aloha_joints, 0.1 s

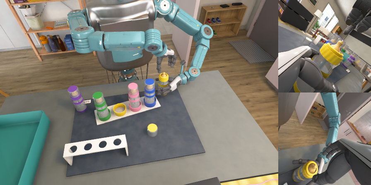R joints 107 -1 -93 75 124 -62 -48, 421 141 196, 1 0 -100, -43 90 0, 63, tips 15 7 124, 21 86 125, 4 86 125. L joints 43 56 -67 98 161 -38 -30, 410 103 70, -43 -89 -17, -90 44 0, 77, tips 15 -1 125, 21 -93 126, 4 -93 126. Torso joints 258. Base. Camera 1061 -136 734, -68 14 -72, 25 97 -5
[0.754, 0.974, -1.170, 1.702, 2.809, -0.663, -0.523, 0.80, 0.015, -0.001, 0.125, 0.021, -0.093, 0.126, 0.004, -0.093, 0.126, 1.869, -0.012, -1.627, 1.303, 2.165, -1.076, -0.831, 0.66, 0.015, 0.007, 0.124, 0.021, 0.086, 0.125, 0.004, 0.086, 0.125, 0.258, 0.000, 0.000, 0.000]

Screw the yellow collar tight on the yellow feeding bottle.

[0.732, 0.961, -1.148, 1.697, 2.794, -0.667, -0.514, 0.80, 0.015, -0.001, 0.125, 0.021, -0.092, 0.126, 0.004, -0.094, 0.126, 1.868, -0.012, -1.627, 1.303, 2.164, -1.075, -0.831, 0.66, 0.015, 0.008, 0.124, 0.021, 0.086, 0.125, 0.004, 0.086, 0.125, 0.258, 0.000, 0.000, 0.000]
